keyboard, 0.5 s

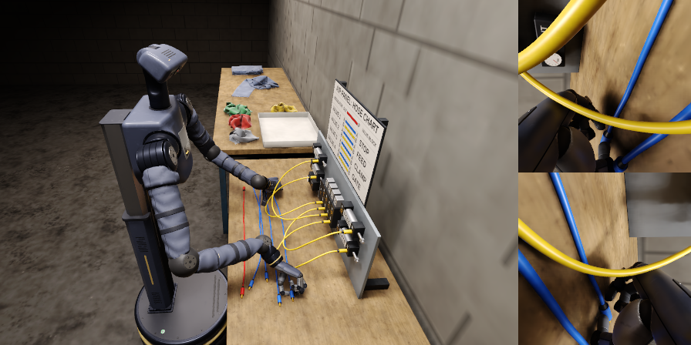R 140 988 685, 5 73 -68, 100 -1 7, 10, tips 17 29 106, 18 65 107, 6 43 74, -10 40 66, -22 40 59. L 85 984 1338, -14 73 66, -98 0 -21, 7, tips 14 -31 106, 18 -63 108, 6 -43 74, -10 -40 66, -21 -39 60. Base. Camera 989, 1 54 84, 100 -1 0

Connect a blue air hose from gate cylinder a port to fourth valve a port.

R> x6 thumb 0 4 -1 index 1 -5 0 L> z2 thumb 4 0 0
